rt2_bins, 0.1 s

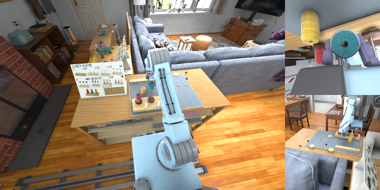R 583 8 110, -48 11 -87, -22 -98 0, 43. Base. Head -10 52. Camera 14 172 716, 61 -11 -79, -18 -98 0

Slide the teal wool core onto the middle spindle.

0 125 130 133 125 116 123 135 128 128 128 128 128
